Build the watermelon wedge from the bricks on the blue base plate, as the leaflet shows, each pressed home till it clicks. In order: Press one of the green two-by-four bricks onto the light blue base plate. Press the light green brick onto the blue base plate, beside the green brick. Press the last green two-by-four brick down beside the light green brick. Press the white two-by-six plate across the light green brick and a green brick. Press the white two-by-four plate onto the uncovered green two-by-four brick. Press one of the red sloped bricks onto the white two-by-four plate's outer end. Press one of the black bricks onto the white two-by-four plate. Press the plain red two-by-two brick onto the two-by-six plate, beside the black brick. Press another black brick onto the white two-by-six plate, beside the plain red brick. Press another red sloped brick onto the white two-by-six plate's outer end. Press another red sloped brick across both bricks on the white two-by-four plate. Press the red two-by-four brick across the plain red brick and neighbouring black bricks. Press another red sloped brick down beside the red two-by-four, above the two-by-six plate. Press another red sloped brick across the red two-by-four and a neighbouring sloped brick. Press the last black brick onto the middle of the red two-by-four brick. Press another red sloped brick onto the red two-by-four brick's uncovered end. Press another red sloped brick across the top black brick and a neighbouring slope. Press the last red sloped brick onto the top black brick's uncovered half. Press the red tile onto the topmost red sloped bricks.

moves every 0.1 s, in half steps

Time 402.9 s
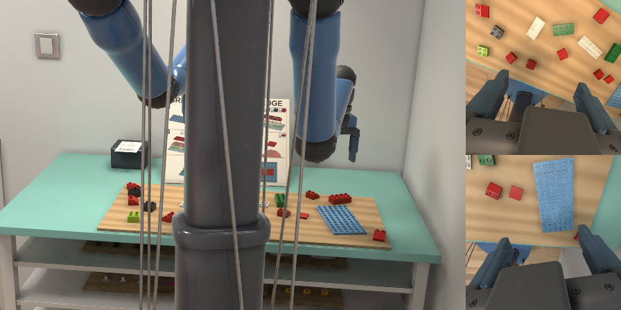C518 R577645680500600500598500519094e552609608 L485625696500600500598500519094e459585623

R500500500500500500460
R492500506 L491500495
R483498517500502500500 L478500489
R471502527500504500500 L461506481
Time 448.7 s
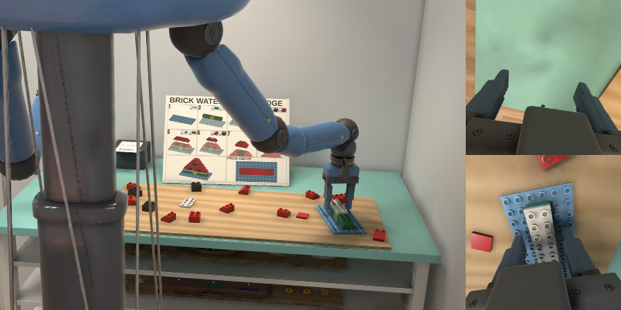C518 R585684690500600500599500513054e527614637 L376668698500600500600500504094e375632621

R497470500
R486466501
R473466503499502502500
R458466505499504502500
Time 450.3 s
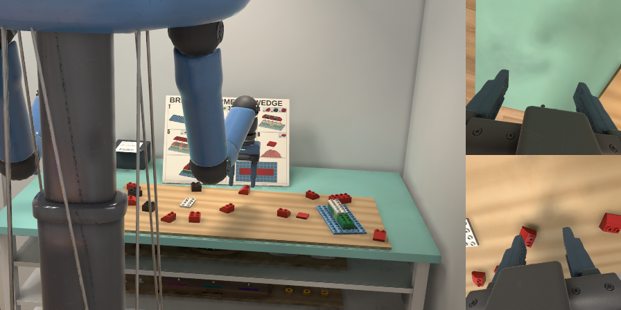C518 R511673700500600499599499488054e491632625 L376668698500600500600500504094e375632622

R386502514502510501500
R388510516502510501500
R389520514500510503500
R402524512499510502500
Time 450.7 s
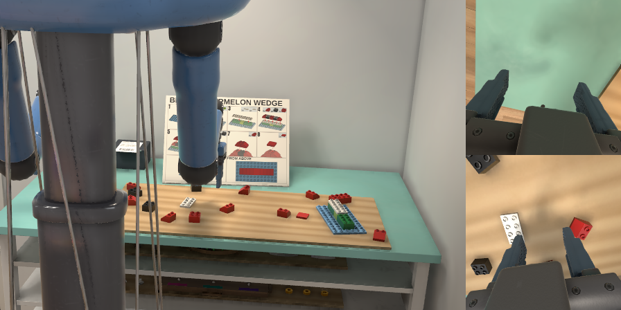C518 R486676703500600500598500480054e484633624 L376668698500600500600500504094e375632621

R420524512500508500500
R441524509502506501500
R459522507500504503500
R479512503
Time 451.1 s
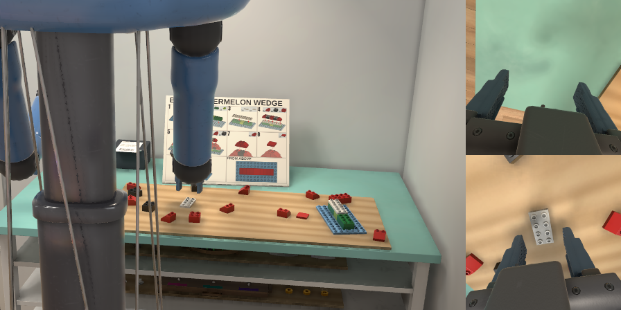C518 R474681704500600499597500476054e480632626 L376668698500600500600500504094e375632621

hold
R500500500
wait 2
R500506500
R500514497
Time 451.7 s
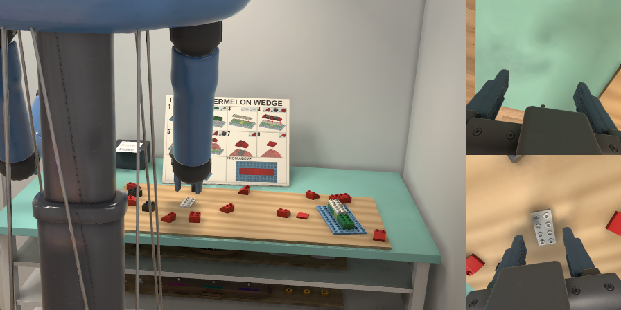C518 R474682705500600500597500476054e480632626 L376668698500600500600500504094e375632621

R500522497
R501526498
R501528498
R500526500
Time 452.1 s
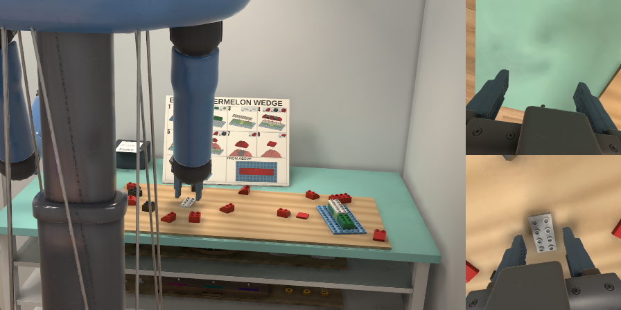C518 R474687704500600499597500476054e480632625 L376668698500600500600500504094e375632621

R500520500
R500512500
R498506499
hold
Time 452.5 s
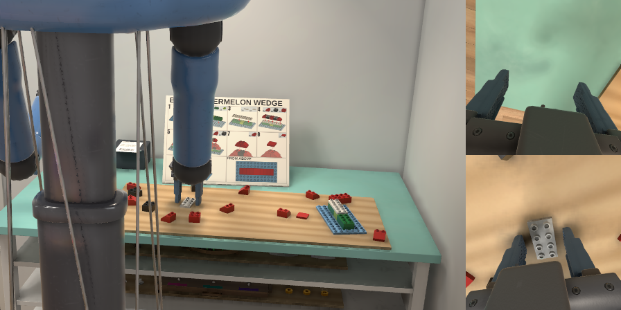C518 R474691704500600499597500476054e480632625 L376668698500600500600500504094e375632621

hold
R501498498500500500460
R501498498500500500460
R500500500500500500460
hold
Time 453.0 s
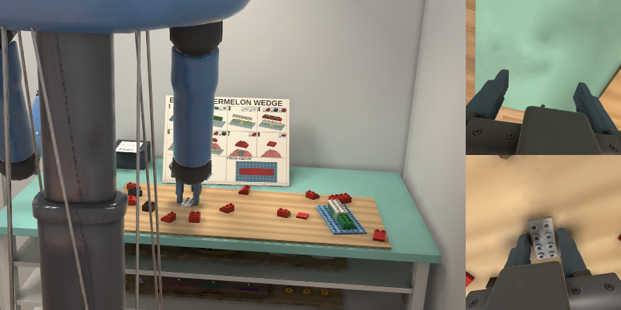C518 R474691704500600499597500476034e480633625 L376668698500600500600500504094e375632621

R500500500500500500460
hold
hold
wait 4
R517484496
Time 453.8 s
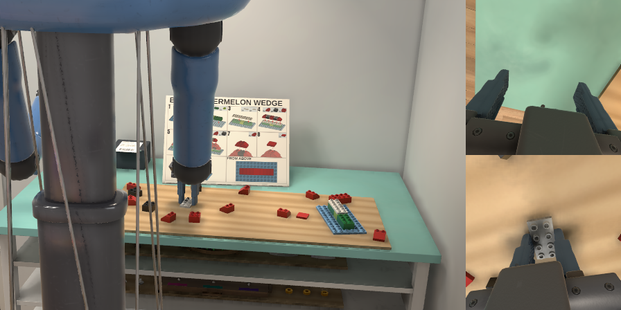C518 R475690704500600499597500476031e480632625 L376668698500600500600500504094e375632621

R536468489500498500500
R553460483500494500500
R571456477500492500500
R593454473500492500500
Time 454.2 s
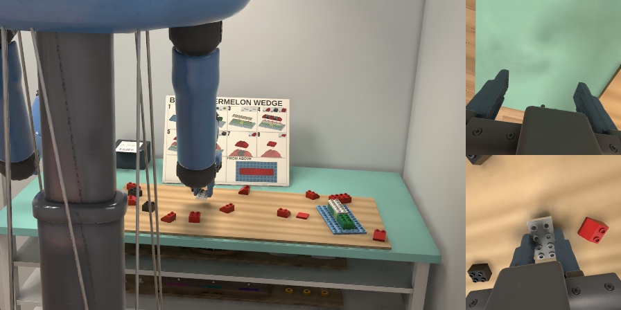C518 R488681700499600500598501481031e483634621 L376668698500600500600500504094e375632621

R608456468498490499500
R613470466498490499500
R613482466500490497500
R613492466500488497500
